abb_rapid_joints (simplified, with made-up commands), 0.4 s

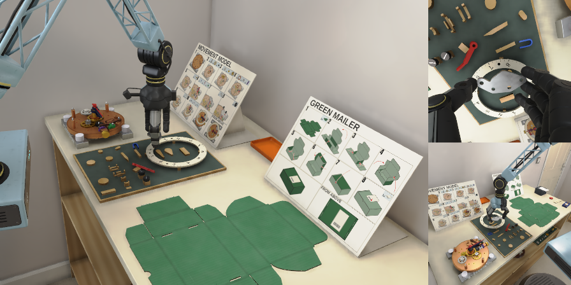R joints -13 30 23 115 -17 37 -28, 559 311 103, 0 2 -100, 26 96 2, 82, tips 0 -54 176, 30 48 178, 0 51 179, -30 43 178. Torso joints 524. Base. Camera 290 -1028 804, 29 83 -47, 95 -31 5
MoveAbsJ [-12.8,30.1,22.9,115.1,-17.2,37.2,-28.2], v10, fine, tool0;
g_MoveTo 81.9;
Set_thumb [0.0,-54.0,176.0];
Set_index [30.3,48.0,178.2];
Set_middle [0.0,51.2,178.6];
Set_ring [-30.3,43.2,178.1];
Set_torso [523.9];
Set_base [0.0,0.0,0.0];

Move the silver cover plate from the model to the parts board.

MoveAbsJ [-3.8,31.2,22.8,115.7,-18.6,35.7,-39.5], v300, fine, tool0;
g_MoveTo 66.8;
Set_thumb [0.0,-46.7,175.9];
Set_index [30.3,43.7,178.3];
Set_middle [0.0,42.7,178.2];
Set_ring [-30.3,42.9,178.0];
Set_base [0.1,0.1,0.0];
